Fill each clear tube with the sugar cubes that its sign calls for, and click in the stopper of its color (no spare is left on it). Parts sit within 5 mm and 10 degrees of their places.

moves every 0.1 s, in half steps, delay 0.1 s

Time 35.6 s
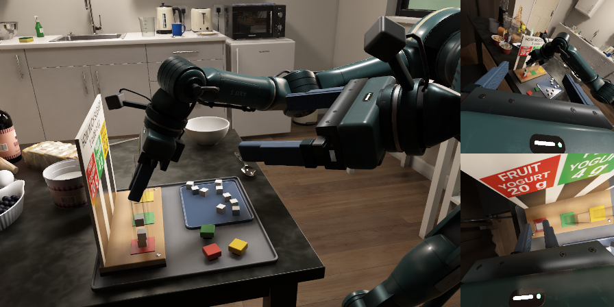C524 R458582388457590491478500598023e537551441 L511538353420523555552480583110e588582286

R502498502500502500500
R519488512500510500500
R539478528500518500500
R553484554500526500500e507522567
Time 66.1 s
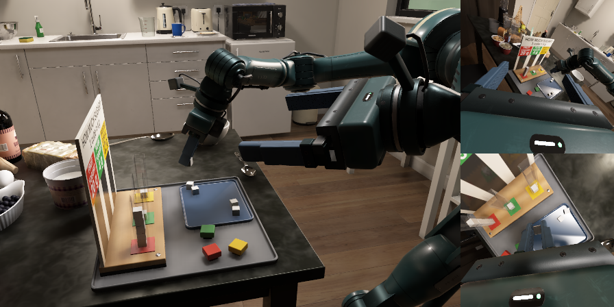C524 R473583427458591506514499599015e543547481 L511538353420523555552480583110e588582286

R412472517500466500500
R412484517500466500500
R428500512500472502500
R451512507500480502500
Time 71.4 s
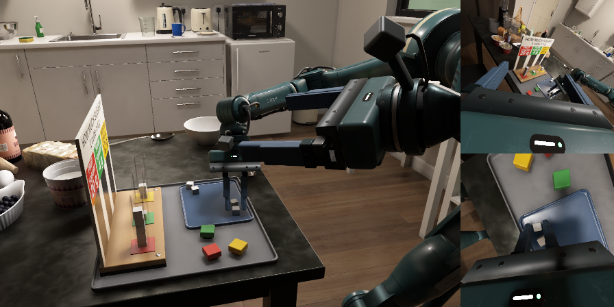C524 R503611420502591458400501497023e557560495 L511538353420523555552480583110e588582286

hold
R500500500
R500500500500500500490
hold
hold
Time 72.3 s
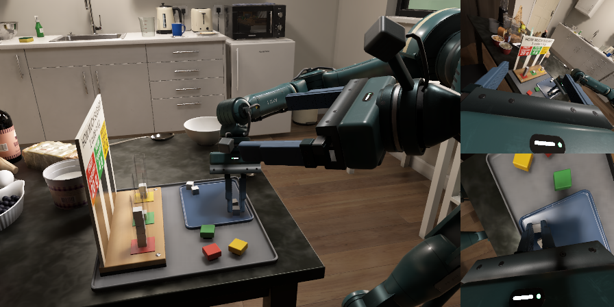C524 R503611419502591458400501497015e557560494 L511538353420523555552480583110e588582286

R488452503500518500500
R479444504500530500500
R471442507500536500500
R465444508500538500500
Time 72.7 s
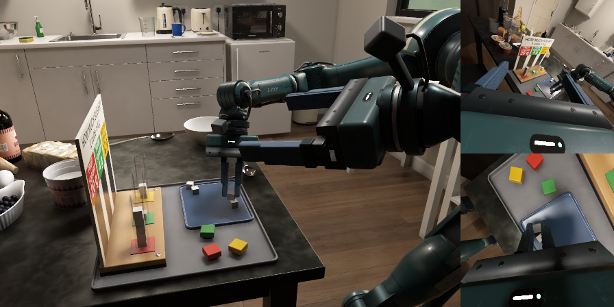C524 R500601420495591459401501513015e556557496 L511537353420523555552480583110e588582286

R459450510500538500500
R455456509500538500500
R451458511500538500500
R446460512500536500500
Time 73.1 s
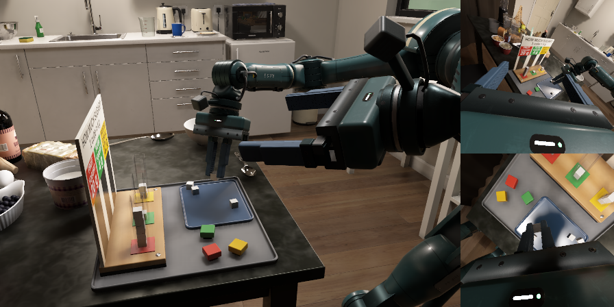C524 R490590422483591462409501542015e554553495 L511538353420523555552480583110e588582286

R444464514500536502500
R444466512500538502500
R444470514500538500500
R442474514500538500500
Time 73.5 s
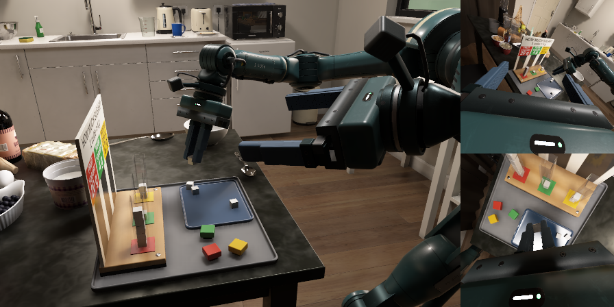C524 R478582425473591468424500566015e550549491 L511537353420523555552480583110e588582286

R440478516500538502500
R438478516500538502500
R438482516500536500500
R438488516500536500500
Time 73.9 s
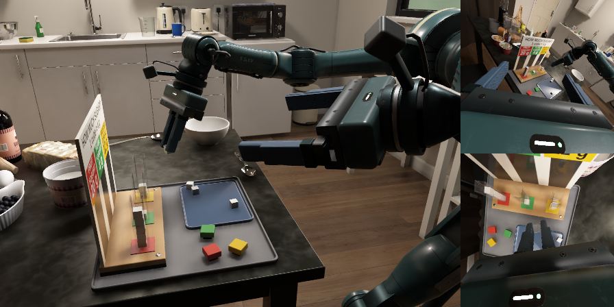C524 R465577428465591477446500584015e545545484 L511537353420523555552480583110e588582286

R438494516502538502500
R440500514502536502500
R453506511500530500500
R467510509500522500500
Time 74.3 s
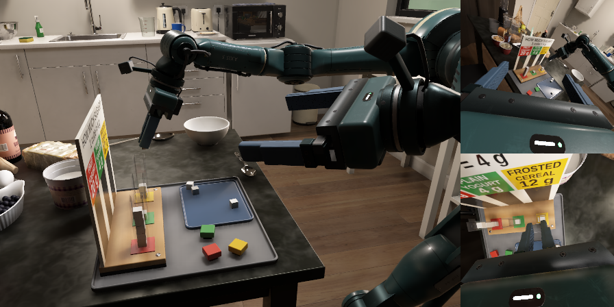C524 R453576431460591487468500595015e539541474 L511537353420523555552480583110e588582286

R483510504500512502500
R494508499
R498506500
hold
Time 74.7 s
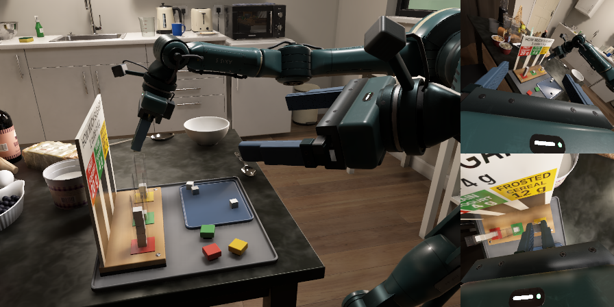C524 R448578432459591491479500598015e538541469 L511537353420523555552480583110e588582286

hold
hold
R500510500
R500518500
R500518500
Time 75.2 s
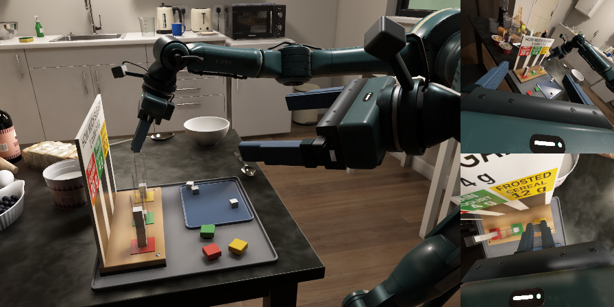C524 R448579432459591491478500598015e538541469 L512537353420523555552480583110e588582286

R500512500
R500506500
R500502500502500498508
hold
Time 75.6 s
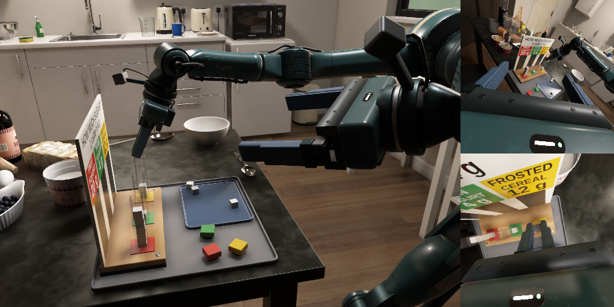C524 R448582432459591491478500598015e538543469 L511538353420523555552480583110e588582286

R500500500500500500500
hold
R504498498500500500514
R521488494500498500500
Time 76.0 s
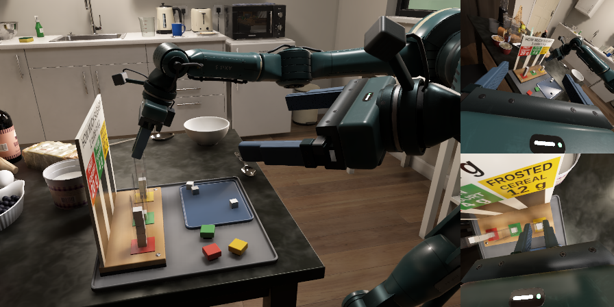C524 R448582432459591492479499598023e538543469 L511538353420523555552480583110e588582286

R542478486500494500500
R561482470500492502500
R574494452498492500500
R577506442498490500500
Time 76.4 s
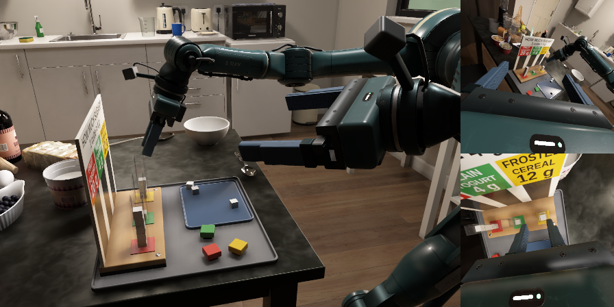C524 R454579430459591491476499597037e540543476 L511537353420523555552480583110e588582286

R575512438500490500500
R573522435500490500500
R568526433500490500500
R564534430500490500500
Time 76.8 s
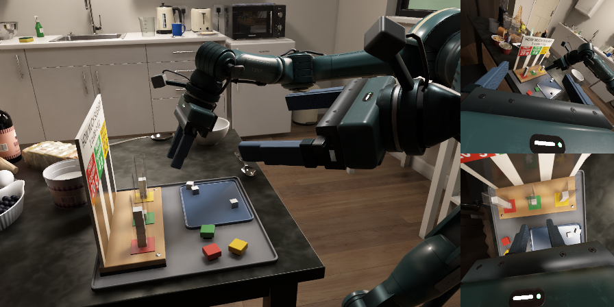C524 R473581415459590487468499595037e543547480 L511538353420523555552480583110e588582286

R560538430500490500500
R556544430498490500500
R552548431498490500500
R541558434500490500500
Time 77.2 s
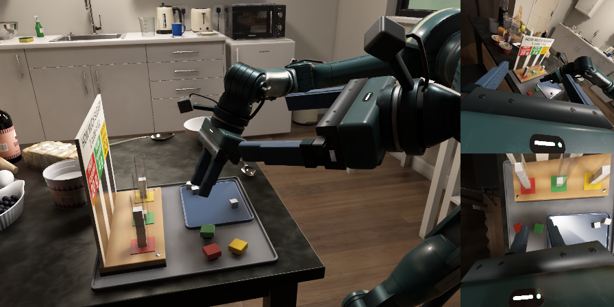C524 R487589400460590483461500592037e542553476 L511538353420523555552480583110e588582286

R529566439500490500500
R511560457500492500500
R499546474500494500500
R497528488
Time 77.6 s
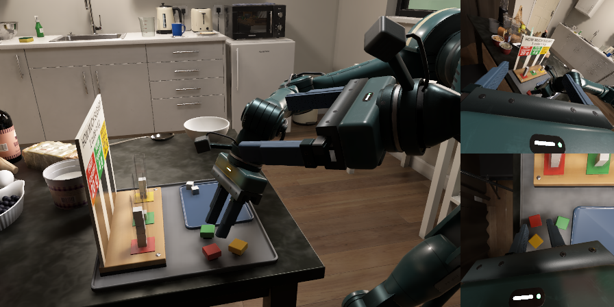C524 R493601388461590481455500589037e542560469 L511538353420523555552480583110e588582286

R496512496
hold
hold
R500500500
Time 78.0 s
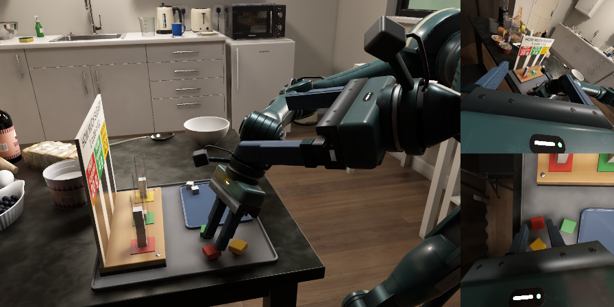C524 R492606386461590480454500589037e542561467 L511537353420523555552480583110e588582286

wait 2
R494514497
R488526495500498500500
R488526495
R492516497
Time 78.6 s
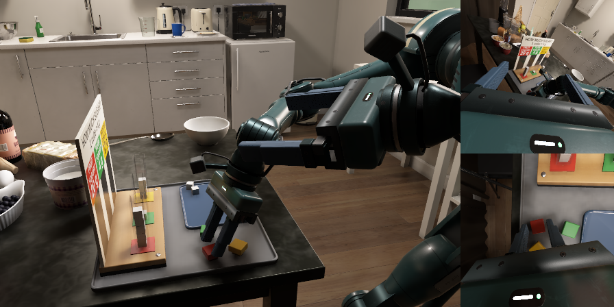C524 R491610385461590480453500588037e542562466 L511538353420523555552480583110e588582286

R498508498
hold
R500500500
R500500500500500500479
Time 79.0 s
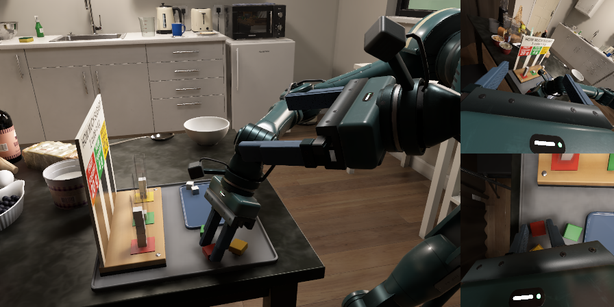C524 R490611385461590480453500588037e543563465 L511538353420523555552480583110e588582286

hold
hold
hold
R498496500
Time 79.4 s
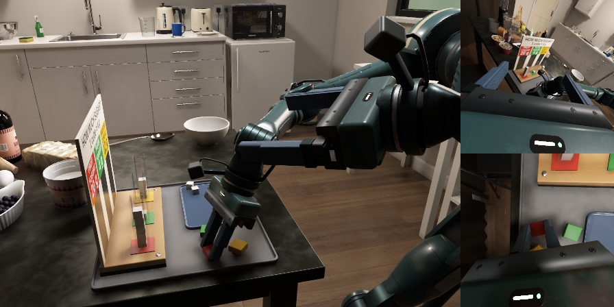C524 R490611385461590480453500588027e543563465 L511538353420523555552480583110e588582286

R498474502500504500500
R494448501500506500500
R484428502500508500500
R474414503500512500500
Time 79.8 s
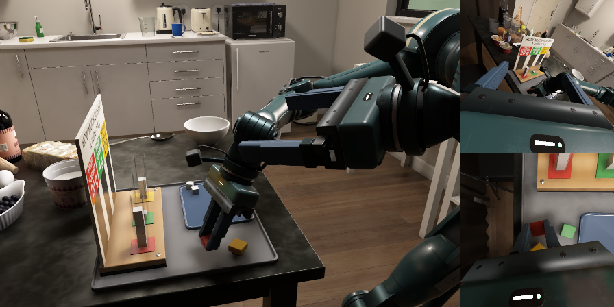C524 R490606385461590481455500589027e541561465 L511537353420523555552480583110e588582286

R461412504500514500500
R449416505500514500500
R437426507500514500500
R429436508500516502500
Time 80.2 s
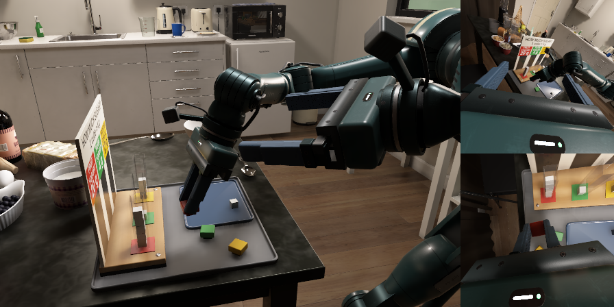C524 R479585386459590485465500594027e537551461 L511538353420523555552480583110e588582286

R421448510498514502500
R417462507498514502500
R429486506500512502500
R451506503502508502500
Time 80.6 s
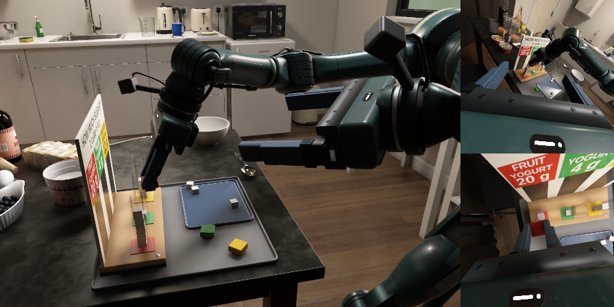C524 R462575388457590489476500597027e535542451 L511538353420523555552480583110e588582286

R472512501
R488510501
hold
hold
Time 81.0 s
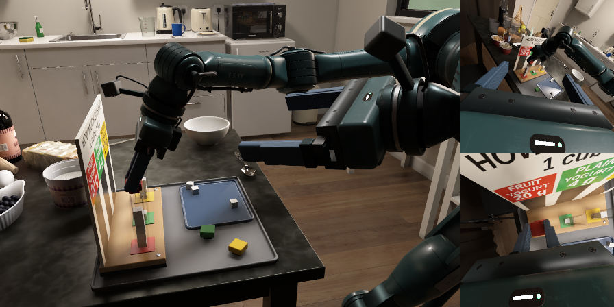C524 R457577388456590491478500598027e534540445 L511537353420523555552480583110e588582286

hold
R502510500500502500500
R502520500
R502522500
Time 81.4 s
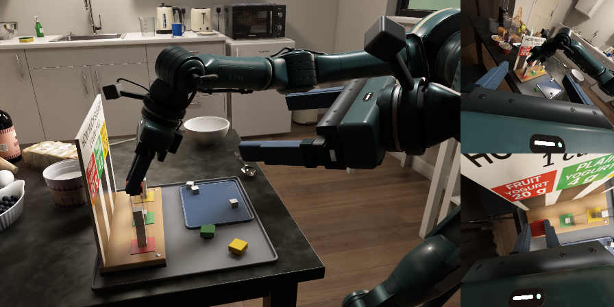C524 R457579388456590491479499598027e534541445 L511537353420523555552480583110e588582286

R500518500
R500518500
R500520500
R500530500500500498500
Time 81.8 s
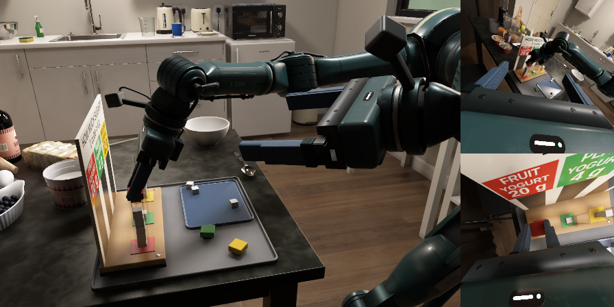C524 R457581388456589491479500598027e535543445 L512537353420523555552480583110e588582286

R500538500
R500542500
R500542500
R500530500
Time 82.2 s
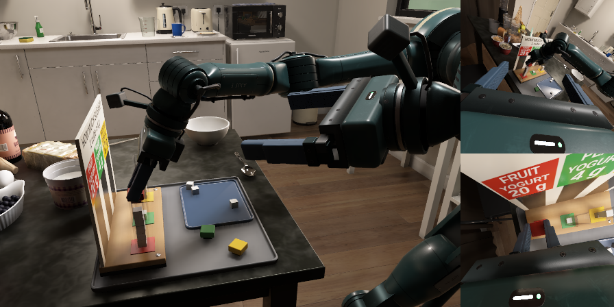C524 R457582388455589490479500598027e535543445 L512537353420522555552480583110e588582286

R500516500
R500506500
R500500500
R500498500
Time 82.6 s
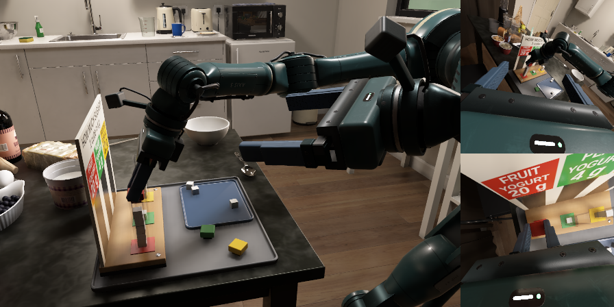C524 R457582388456589491479500598027e535543446 L512538353420523555552480583110e588582286

hold
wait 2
R500500500500500498510
hold
hold
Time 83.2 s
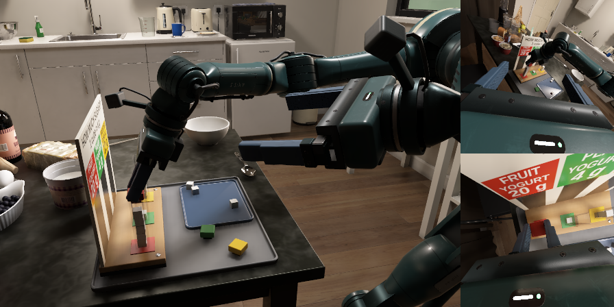C524 R457582388456589491479500598033e535543446 L511537353420523555552480583110e588582286

hold
R504498500
R518484504500502500500
R537470510500506500500
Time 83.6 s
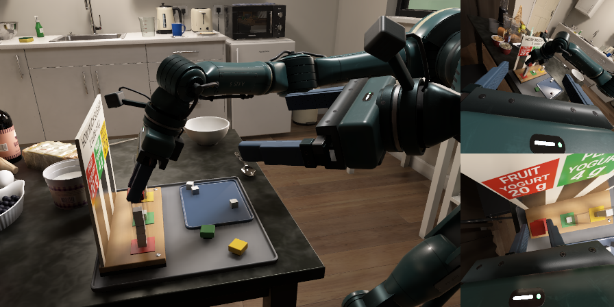C524 R458581388457590491479500598037e535542445 L511537353420523555552480583110e588582286

R562476519500510498500
R584496525500512498500
R589522530500512498500
R585540531500512498500
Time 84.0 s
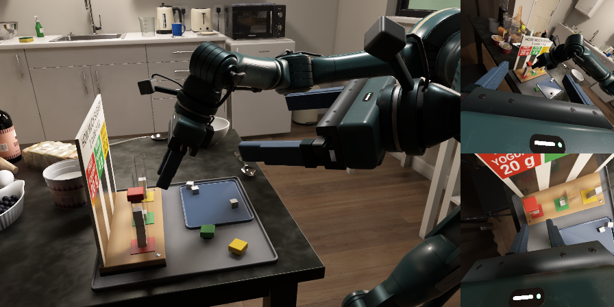C524 R473578393456589494486500599037e535544456 L511537353420523555552480583110e588582286

R577558528500514498500
R567572527500514498500
R550584525500512498500
R532588522502512498500
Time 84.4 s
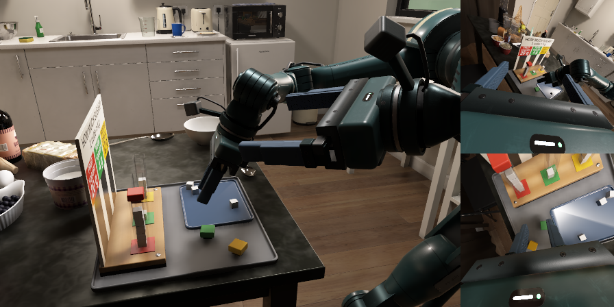C524 R488591399456590498496500600037e540552468 L511537353420523555552480583110e588582286

R513576513502510498500
R497554508500508500500
R494532503
R496514502
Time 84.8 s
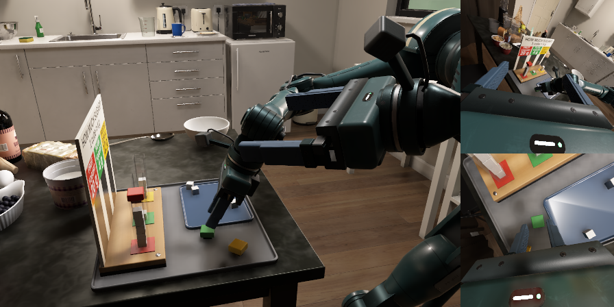C524 R491604401456590502503499600037e543560470 L511538353420523555552480583110e588582286

hold
hold
R500500498
hold
hold
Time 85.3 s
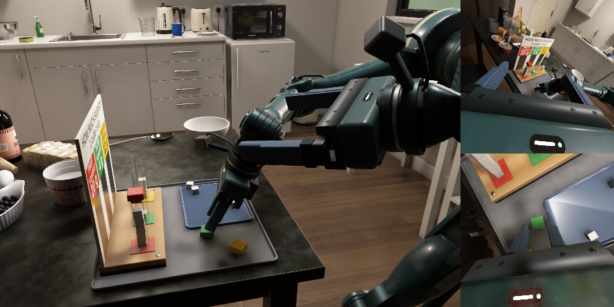C524 R490606401456590502503500600037e543561470 L511537353420523555552480583110e588582286

hold
R492514501
R484526500
R486526501
R492518499
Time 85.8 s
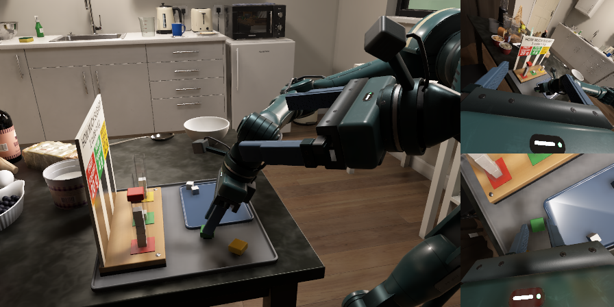C524 R489608402456590502503499600037e543562469 L512537353420523555552480583110e588582286

R496510500
hold
hold
R500498500500500500479
hold
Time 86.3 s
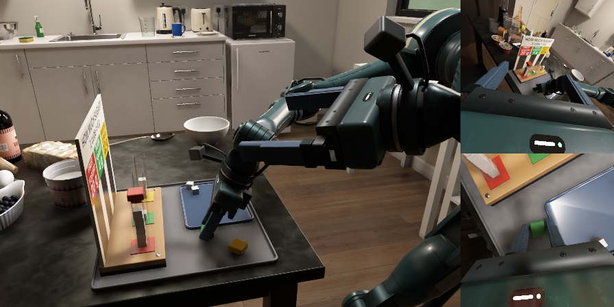C524 R487611401456590502503500600037e543562469 L511537353420523555552480583110e588582286

hold
hold
R500496500
R498474500500498500500
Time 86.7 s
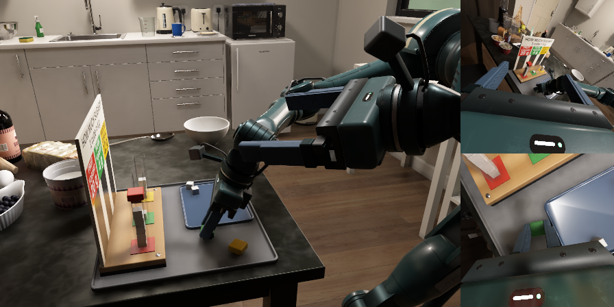C524 R487611401456590502503500600027e543562469 L511538353420523555552480583110e588582286

R494448501500496500500
R483426504500492500500
R469412509500488500500
R456410513500486500500
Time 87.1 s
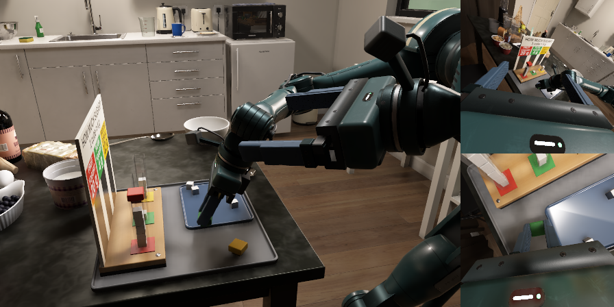C524 R486604402456590501501499600027e542558470 L511537353420523555552480583110e588582286

R444418516500488500500
R434428519500488500500
R425436520500486500500
R417450521500486500500
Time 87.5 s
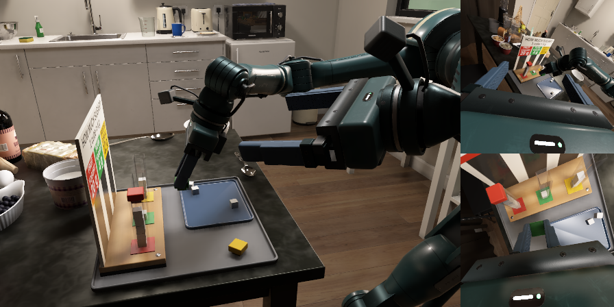C524 R473583405457590496489499599027e539548469 L511538353420523555552480583110e588582286

R415466523500488502500
R430490517500490502500
R449508511500492502500
R471514505
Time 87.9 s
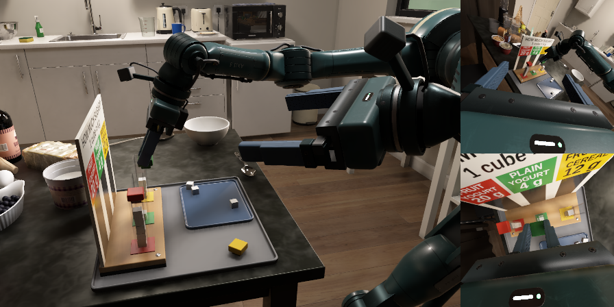C524 R458575409457590492481500598027e536541462 L511538353420523555552480583110e588582286

R490508501
R498504500
hold
hold
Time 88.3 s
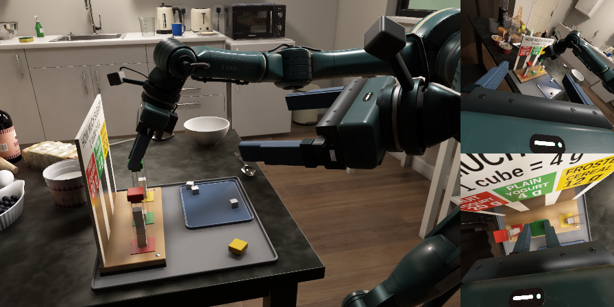C524 R452577410457590491478500598027e535541459 L511537353420523555552480583110e588582286

hold
R502508498
R502518498
R502520500
R500518502
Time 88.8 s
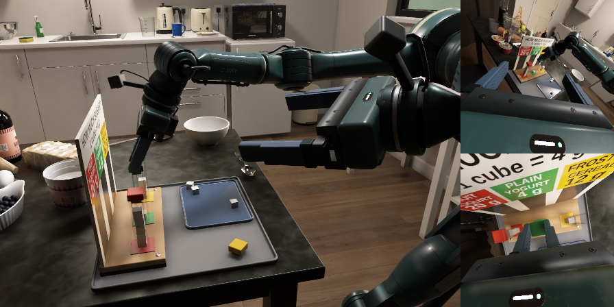C524 R453579410457590491478500598027e536542460 L511537353420523555552480583110e588582286

R500518502
R500520500
R500530500500500498500
R500538500
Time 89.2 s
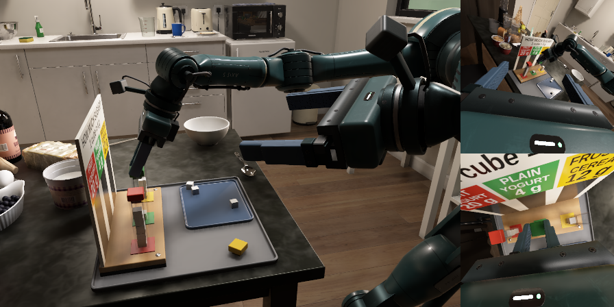C524 R453581410456589491478500598027e536543460 L512537353420523555552480583110e588582286

R500544500
hold
R500530500
R500518500
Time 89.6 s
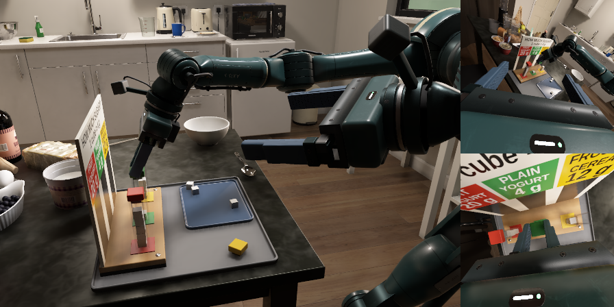C524 R453582410455589490479500598027e536544460 L512537353420522555552480583110e588582286

R500508500
R500500500
R500498500
hold
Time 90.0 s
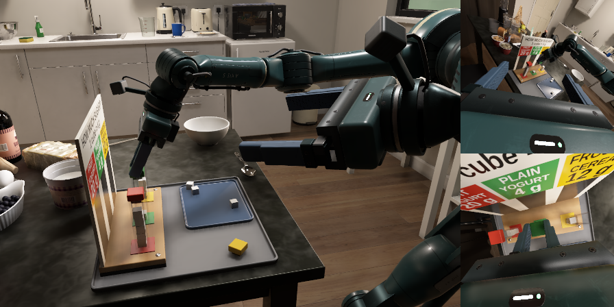C524 R453582410456589490479500598027e536543460 L512538353420523555552480583110e588582286

hold
R500500500
R500500500500500498510
hold
hold
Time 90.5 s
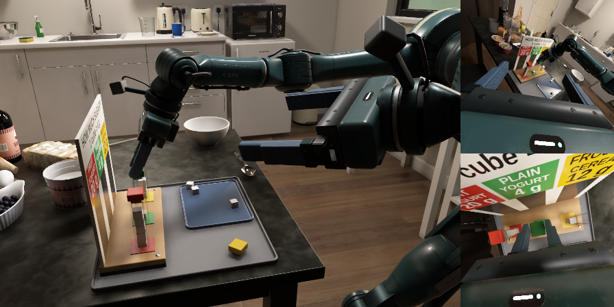C524 R453582410457590490478500598035e536543460 L511537353420523555552480583110e588582286

hold
R504498498
R521484496500508500500
R543470493500518500500
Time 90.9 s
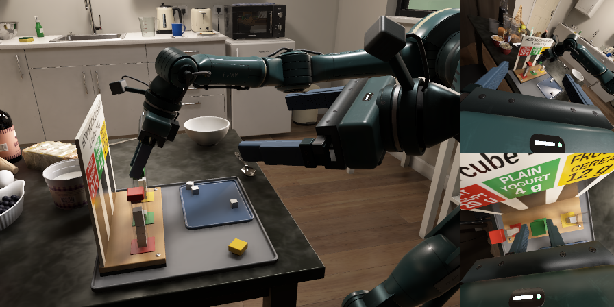C524 R453581410457590491479500598037e536543460 L511537353420523555552480583110e588582286

R569474479500526500500
R590488463500530498500
R599508458500532498500
R599522456500532498500
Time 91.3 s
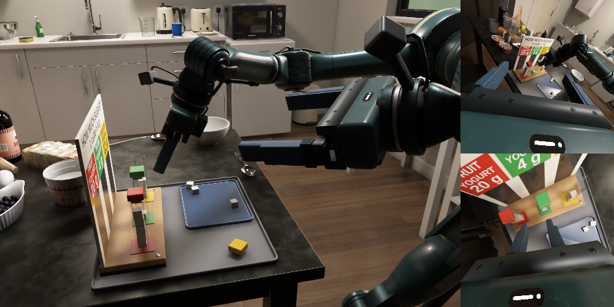C524 R470577404456590499499500600037e537543464 L511537353420523555552480583110e588582286

R595534456500532498500
R591542453500532498500
R589552455500532498500e500526464
R585558457500532498500e496504463
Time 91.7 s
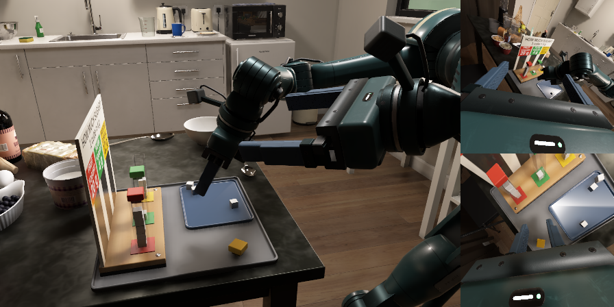C524 R490584395457590510523500597037e537549461 L511538353420523555552480583110e588582286

R574572464500532498500e498508464
R559580472500530498500e500516462
R534574485500526498500e501514472
R508556499500520500500e502512482
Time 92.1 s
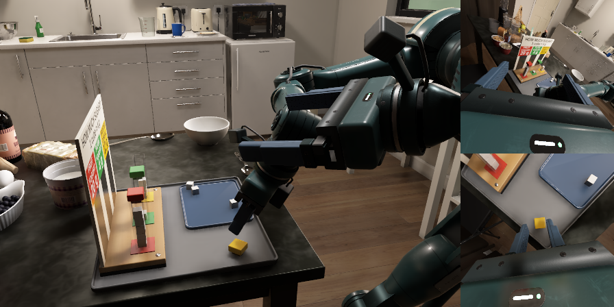C524 R505600388461590520544499590037e537551453 L511538353420523555552480583110e588582286

R500534502
R498516502
R498504502500500498500
hold
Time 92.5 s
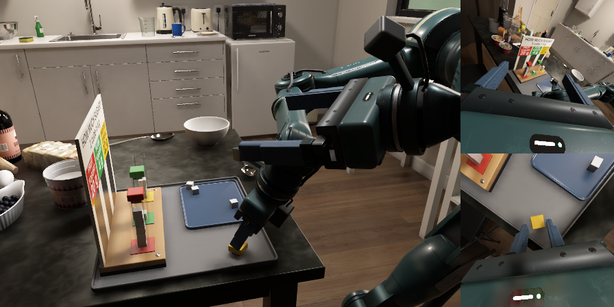C524 R505606388463590522550499586037e537554451 L511537353420523555552480583110e588582286

hold
hold
R493514505500502500500
R485526508
R487526509
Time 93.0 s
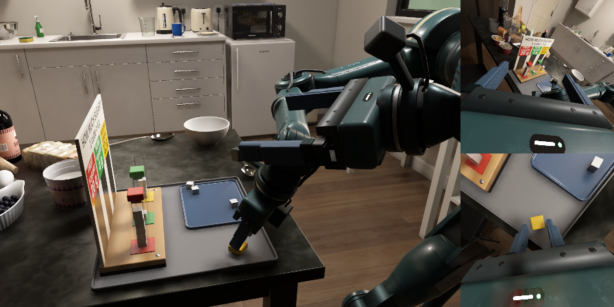C524 R505606388463590523551499586037e537554451 L511537353420523555552480583110e588582286

R491518505
hold
hold
R502500500500500500479
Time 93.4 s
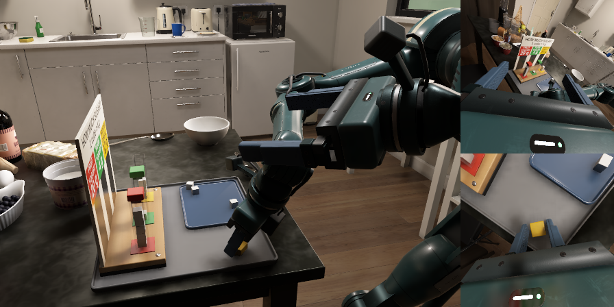C524 R502611390464590523551499586037e538556451 L511538353420523555552480583110e588582286

hold
hold
hold
R498496500
